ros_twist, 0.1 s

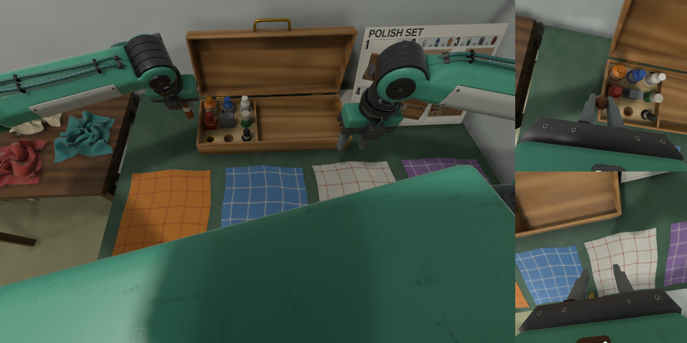R 361 -326 953, 1 0 -100, -22 -98 0, 45. L 611 60 948, 41 -8 -91, -20 -98 0, 21. Base. Head -15 62. Camera 117 -18 1407, 45 -12 -88, -26 -97 0

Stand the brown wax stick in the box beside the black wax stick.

right_twist: {linear: {x: 0.000, y: 0.000, z: 0.000}, angular: {x: 0.00, y: 0.00, z: 0.00}}
right_gripper: {position: 0.045}
left_twist: {linear: {x: -0.097, y: -0.179, z: -0.003}, angular: {x: 0.00, y: 0.00, z: 0.00}}
left_gripper: {position: 0.000}
cmd_vel: {linear: {x: 0.000, y: 0.000}, angular: {z: 0.00}}
head: {pan: 0.00, tilt: 0.00}
